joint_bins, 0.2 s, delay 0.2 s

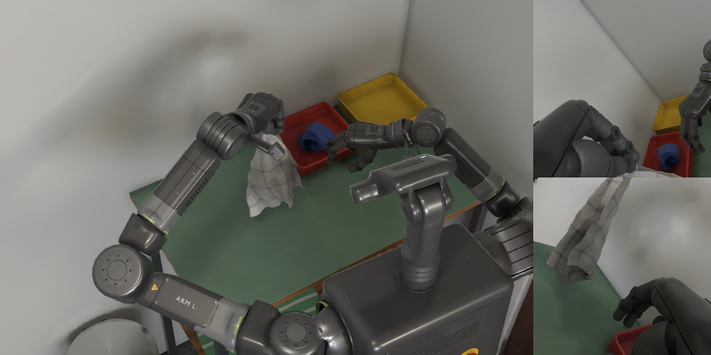R joints 35 40 -17 112 74 -64 -14, 501 -152 128, 21 37 -91, 61 68 41, 37, tips 15 22 124, 24 74 125, 6 74 125, -10 41 66, -21 39 60. L joints 98 42 -66 108 86 -53 14, 498 24 332, 24 -35 -91, -51 75 -42, 0, tips 16 -42 126, 24 -47 124, 8 -50 127, -10 -43 56, -22 -42 51. Torso joints 243. Base. Camera -581 574 1588, 58 -29 -76, -45 -89 -1

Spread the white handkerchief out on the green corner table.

133 119 122 138 98 117 170 106 128 128 128 128 128 128 128 128 128 128 128 128 128 128 128 135 130 124 143 101 111 170 0 128 128 128 128 128 128 128 128 128 128 128 128 128 128 128 128 128 128 128
